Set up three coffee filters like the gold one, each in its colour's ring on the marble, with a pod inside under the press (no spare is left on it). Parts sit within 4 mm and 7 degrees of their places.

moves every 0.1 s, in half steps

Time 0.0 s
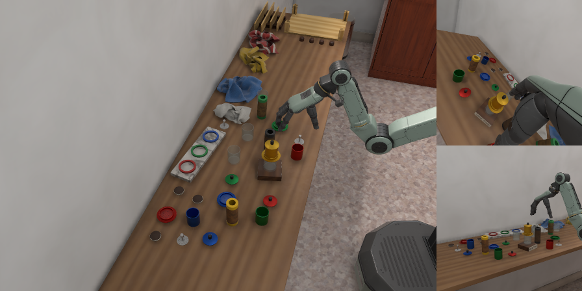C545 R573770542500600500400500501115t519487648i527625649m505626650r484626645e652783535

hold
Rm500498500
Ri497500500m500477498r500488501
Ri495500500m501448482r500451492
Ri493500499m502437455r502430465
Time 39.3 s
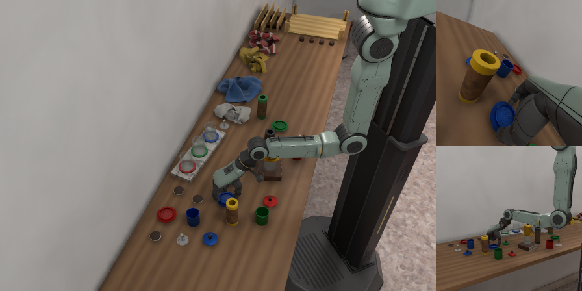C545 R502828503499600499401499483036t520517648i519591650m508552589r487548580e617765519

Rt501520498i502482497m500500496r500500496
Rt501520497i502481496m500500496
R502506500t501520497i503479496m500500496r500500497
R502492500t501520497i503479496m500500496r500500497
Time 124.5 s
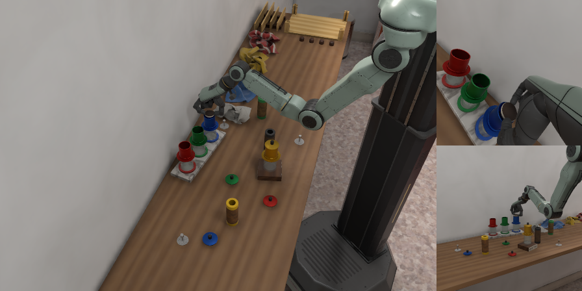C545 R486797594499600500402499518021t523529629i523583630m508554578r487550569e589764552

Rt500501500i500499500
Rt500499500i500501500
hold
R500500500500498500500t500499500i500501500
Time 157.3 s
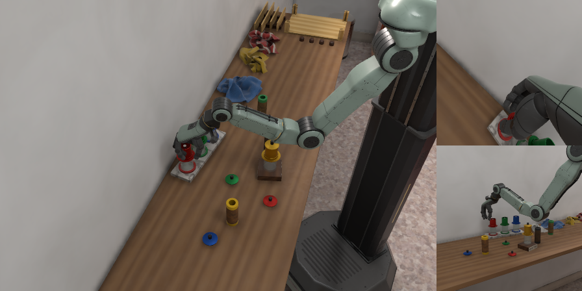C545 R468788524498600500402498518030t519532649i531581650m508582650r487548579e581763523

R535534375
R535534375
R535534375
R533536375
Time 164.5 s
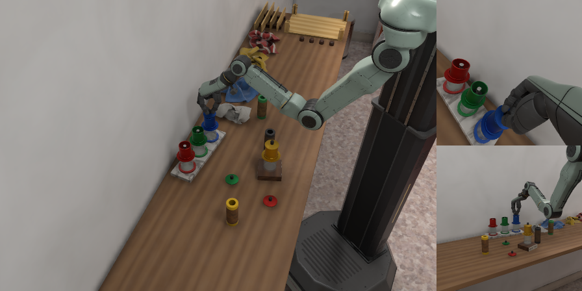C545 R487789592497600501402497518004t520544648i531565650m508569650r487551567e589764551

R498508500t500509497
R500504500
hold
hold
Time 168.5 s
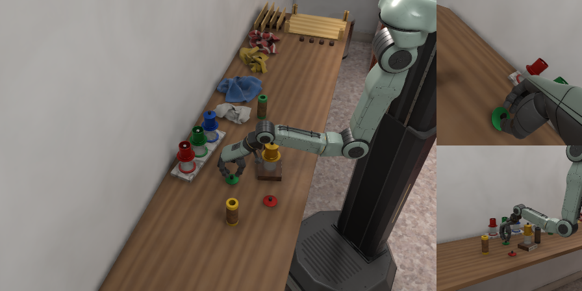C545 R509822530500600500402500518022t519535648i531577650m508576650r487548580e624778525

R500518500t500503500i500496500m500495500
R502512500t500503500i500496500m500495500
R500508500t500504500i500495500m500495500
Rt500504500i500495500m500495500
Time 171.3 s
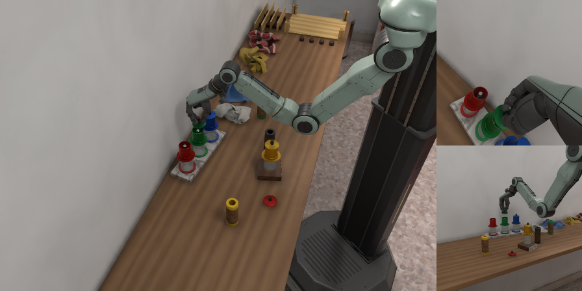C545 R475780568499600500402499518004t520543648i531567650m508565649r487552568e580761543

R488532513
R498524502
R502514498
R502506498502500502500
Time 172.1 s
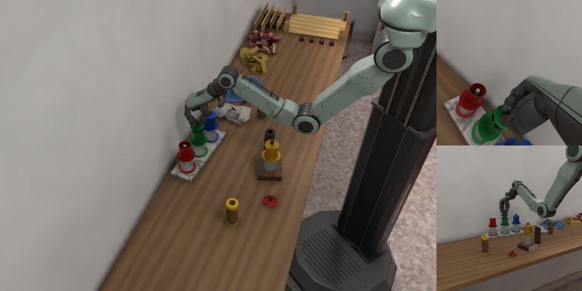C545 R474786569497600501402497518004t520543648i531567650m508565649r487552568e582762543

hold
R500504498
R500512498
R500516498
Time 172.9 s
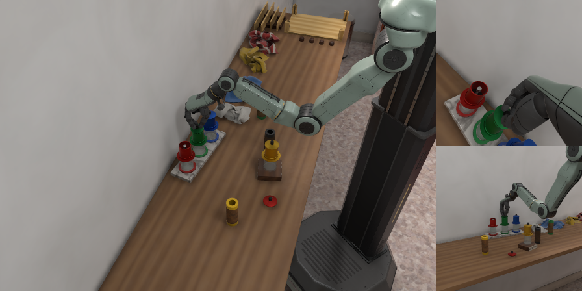C545 R474789569496600501402496518004t520543648i531567650m508565649r487552568e583763543

hold
hold
R502498500
R502488500
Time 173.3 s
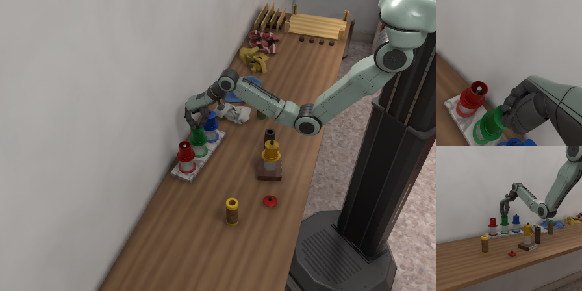C545 R474789569497600501402496518004t519543648i531567650m508565650r487552568e583763543

R500482500
R500482500
R500488500
hold
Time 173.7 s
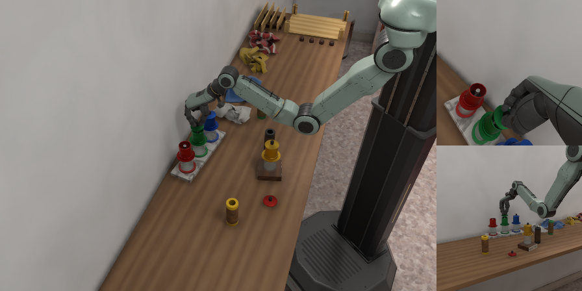C545 R474786569497600501402497518004t519543648i531566650m508565650r487552568e582762543

hold
hold
hold
hold
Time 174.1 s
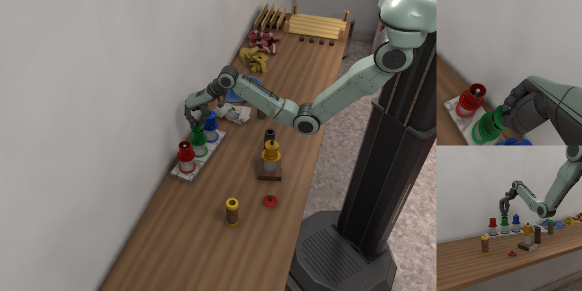C545 R474786569497600501402497518004t519543648i531566650m508565650r487552568e582762543

hold
R500506500
R502512500t501509498i498495498
R502516500
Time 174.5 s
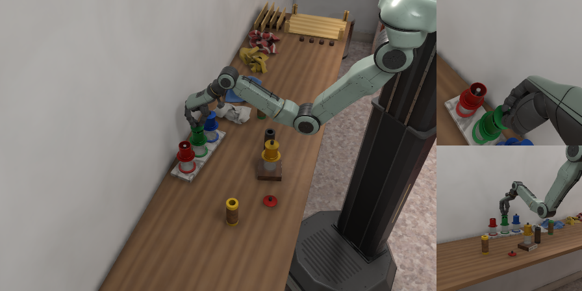C545 R474787569497600501402497518004t519543648i531567650m508565650r487552568e582762543

R500514500
R500512498
R500510498
hold
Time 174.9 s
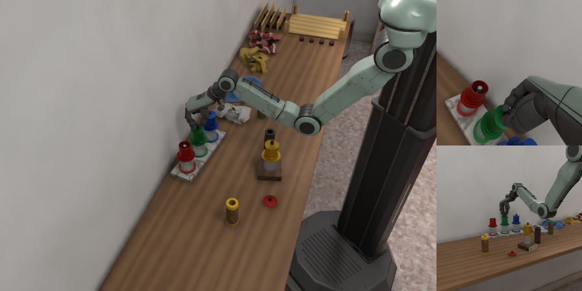C545 R474790569497600501402497518004t519543649i531567650m508565650r487552568e583763543

hold
hold
Rt500504499i499497499m500498500
R502500500498500498500t500500499i500499500m500499500
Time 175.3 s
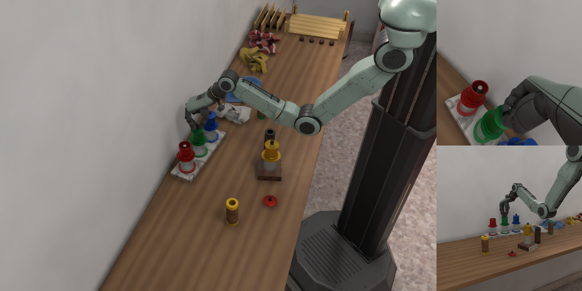C545 R474790569497600501402497518004t519543649i531567650m508565650r487552568e583763542

Rt500499500i500501500m500501500
hold
Rt500499500i500501500m500502500
R500496500500498500500i500501500m500502500
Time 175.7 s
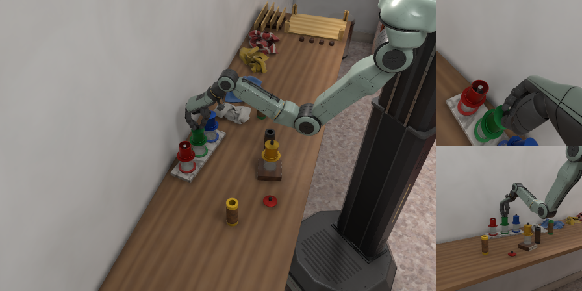C545 R474790569498600500402498518008t519541649i531569650m508566650r487552568e583763543

R500484500t500495500i500505500m500506500r500500501
R502472496t500493500i500509499m500511499r500498505
R518464482500492500500t500491500i500510500m500512500r500499506
R538464464500480498500t500495500r500499506
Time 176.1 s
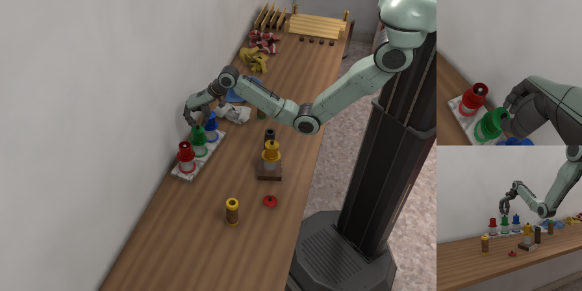C545 R476785568498600500401498515024t519534649i531577650m508577650r487550572e582762543

R559480445500468498500r500499506
R575500428500458498500r500498505
R584518419500454498500
R589528416498450498500r500499502
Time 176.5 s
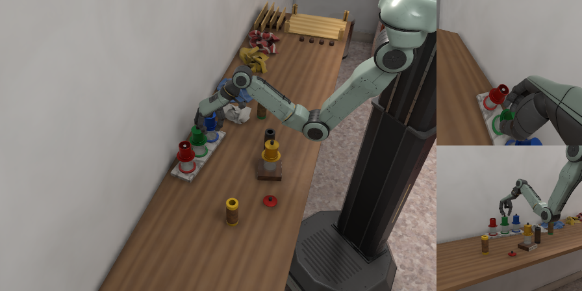C545 R491784553498600501401498486030t519531649i531580650m508581650r487548579e592768539

R591536414498448498500r500500501
R591538412498448498500
R591538412498450498500
R591538412498450498500
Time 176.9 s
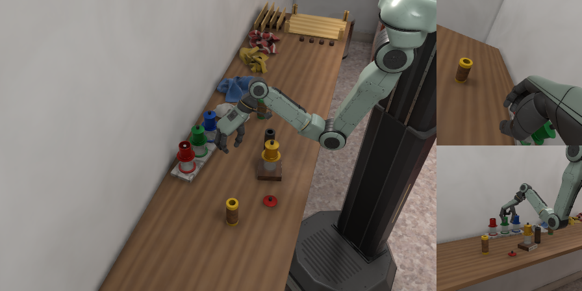C545 R510791535498600500413499450030t519531649i531580650m508581650r487548580e608775533

R591540412498448498500
R591542414498448498500
R591544414498450498500
R589548416500452498500
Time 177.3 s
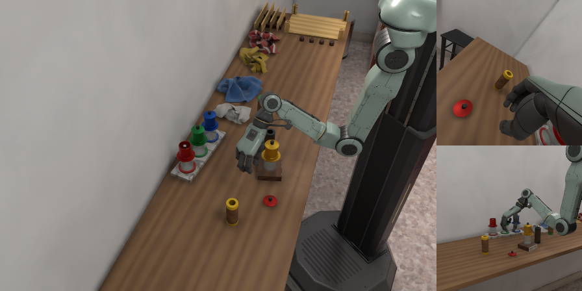C545 R530800516499600500438499422030t519531649i531580650m508581650r487548580e622778528

R580554423500456498500
R568558436498460498500
R548558455498472498500
R529554473498484498500
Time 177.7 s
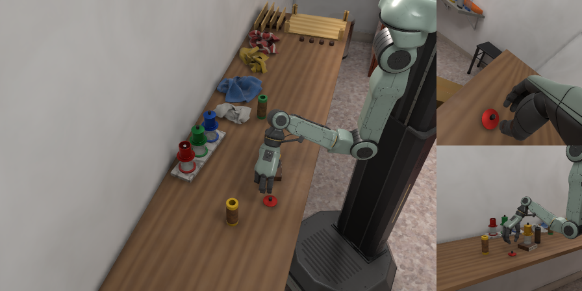C545 R544810503499600500461500408030t519531649i531580650m508581650r487548580e633779525

R514540488
R505526495500498500500
R502512498
R500504500
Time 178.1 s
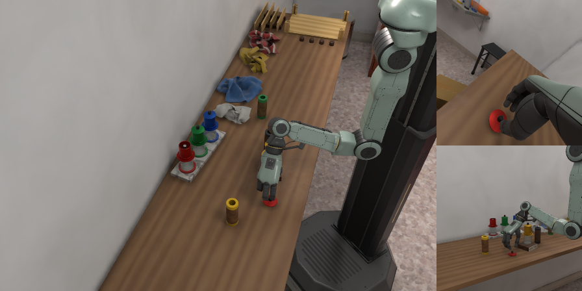C545 R546818501500600500465500406030t519531649i531580650m508581650r487548580e636779525

hold
hold
hold
R500510500t500504500i500496500m500496500
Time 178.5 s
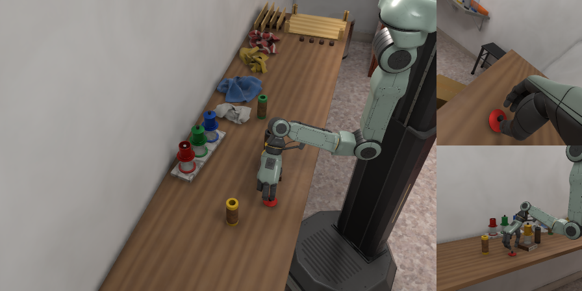C545 R546818501500600500465500406030t519531649i531580650m508581650r487548580e636779525

R500520500t500505500i500494500m500494500
R502526500t500505500i500494500
R500526500t500504500i500494500m500494500
R500522500t500504500i500494500m500494500
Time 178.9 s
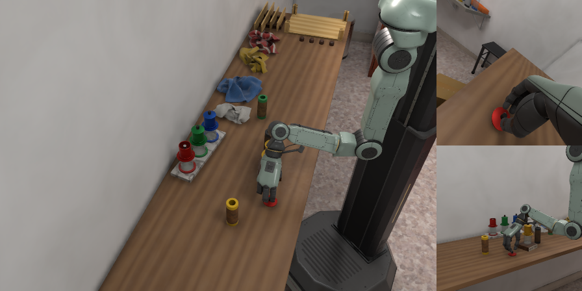C545 R546823501500600500465500406018t519537649i531573650m508574650r487548580e637779525

R500518500t500504500i500494500m500494500
R500512500t500504500i500494500m500494500
R500508500t500505500i500494500m500494500
Rt500501500i500494500m500497500
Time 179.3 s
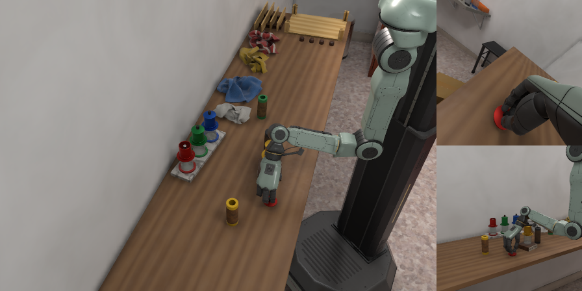C545 R546826501500600500465500406007t519541649i531567651m508567651r487548580e637779525

Rt500504499i499498499m500499499
Rt501508497i498497498m500498498r500500497
Rt502512496i498497497m500496497r500500496
hold
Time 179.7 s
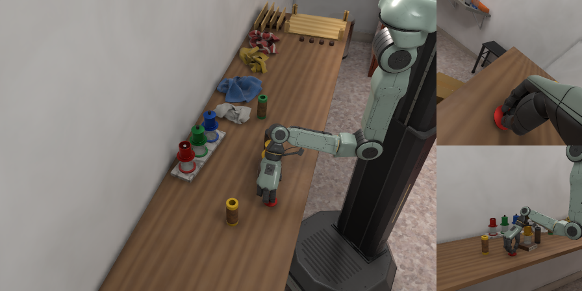C545 R546826501500600500465500406005t519542648i531566650m508566650r487548577e637779525

Rt501509497i499495498r500500497
R500498500r500500497
R500486500r500500497
R498470502r500501497
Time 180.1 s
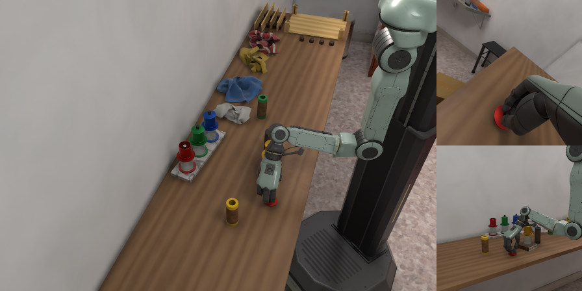C545 R546825501500600500465500406005t520543648i531566650m508566650r487548573e637779525

R485452508r500501497
R468442516498504500500
R444436530498508500500r500501497
R423436541500508500500
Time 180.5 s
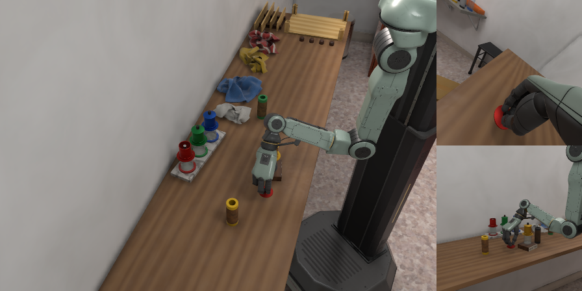C545 R540813504499600499462499407005t520543648i531566650m508566650r487550570e629779526

R410440550500510498500
R403446553500512498500r500502499
R399450554500512500500
R397452554500512502500
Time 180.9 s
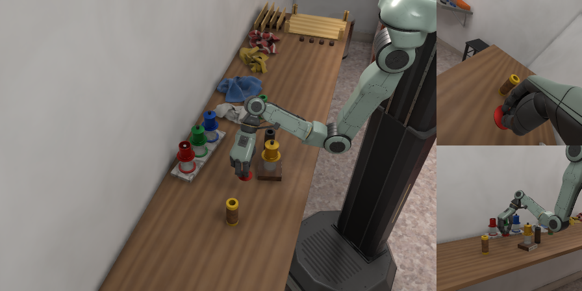C545 R519801516501600499455499411005t520543648i531566650m508566650r487552568e606775531

R397454554500512502500
R397454556500512502500
R397456556500512502500
R395456556502514502500
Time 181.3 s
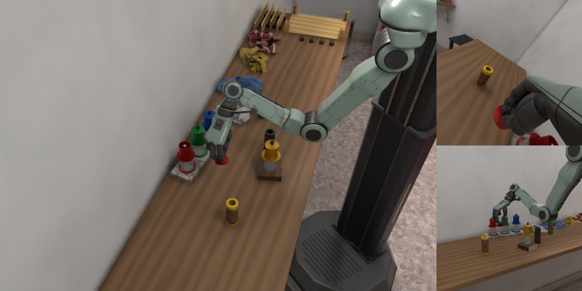C545 R496791528500600498447498415005t520543648i531566650m508566650r487552568e585765538

R395458556502514502500
R397460556500512502500
R401468555500512502500
R408478549502512504500
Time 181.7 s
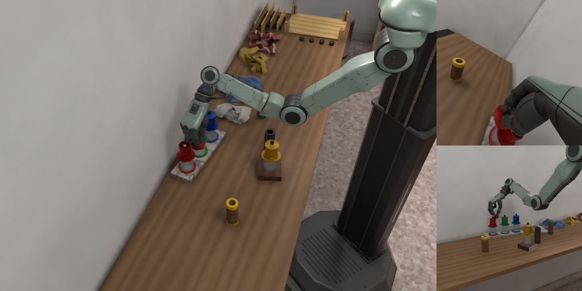C545 R473783540501600498439498421005t520543648i531566650m508566650r487552568e566749546

R429496538502510504500
R453512525
R477520511
R494520503500502502500
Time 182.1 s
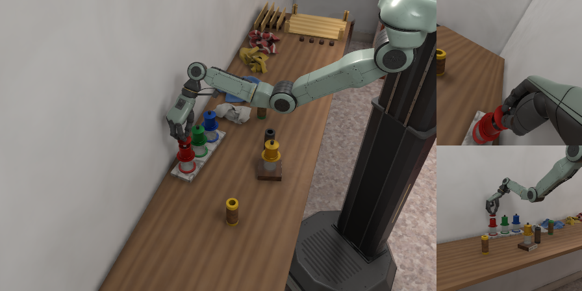C545 R461784547500600498436498423005t520543648i531566650m508566650r487552568e558740549

R500514498500502502500
R500508498
hold
hold
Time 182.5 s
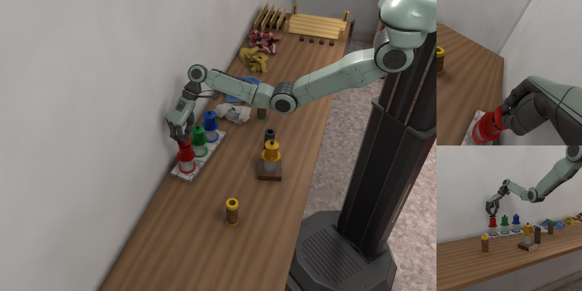C545 R461786546499600498435497424005t520543648i531566650m508566650r487552568e559741549

hold
hold
hold
R502506500
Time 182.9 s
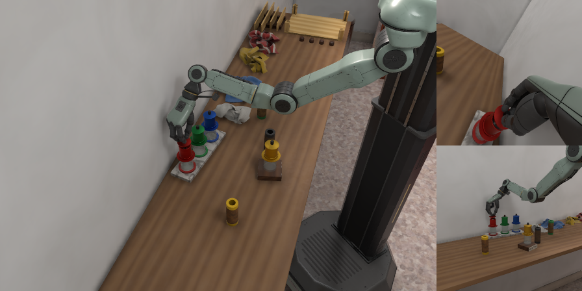C545 R461786546499600498435497424005t520543648i531566650m508566650r487552568e559741549

R502512500
R502516500
R500514500500500502500
R500512500
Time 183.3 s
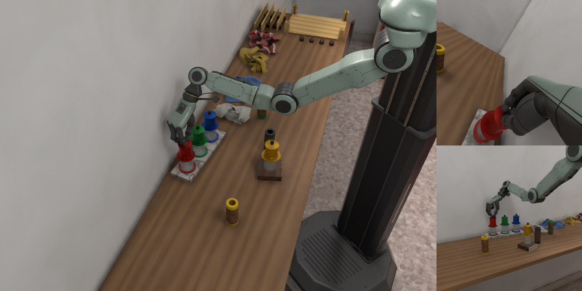C545 R461789547498600498435497424005t520543648i531566650m508566650r487552568e560741549

R500510500
hold
hold
hold
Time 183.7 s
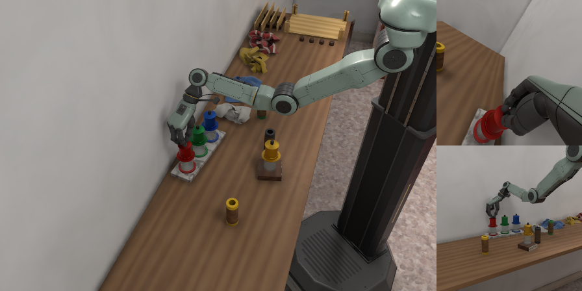C545 R461790547498600498435497424005t520543648i531566650m508566650r487552568e560742549

Rt500504499i500497499m500498499
Rt501500500i500499500m500499500
R500500500500498498500t500499500i500501500m500501500
hold
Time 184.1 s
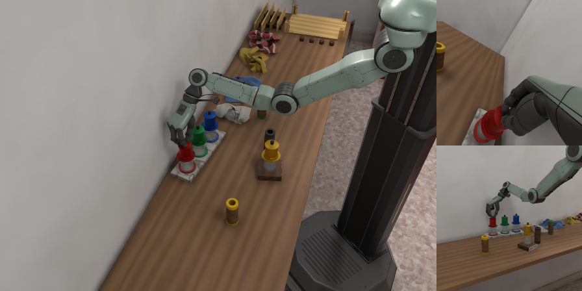C545 R461790547498600498436497423007t520541648i531567650m508567650r487552568e559741549

Rt500499500i500501500m500501500
R500496500502500500500i500502500m500502500
R502484500t500495500i500506500m500506500r500500501
R504468498500502500500t500491500i499511500m500512500r500498505
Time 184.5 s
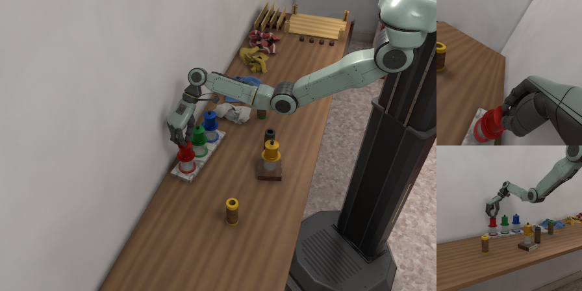C545 R461789547499600499436498423012t520539648i531570650m508570650r487552568e559741549

R508450497t500491500i499511500m500511500r500497508
R519438492500500498500t500495500i500507500r500497508
R536438486t500499500r500499506
R549444482
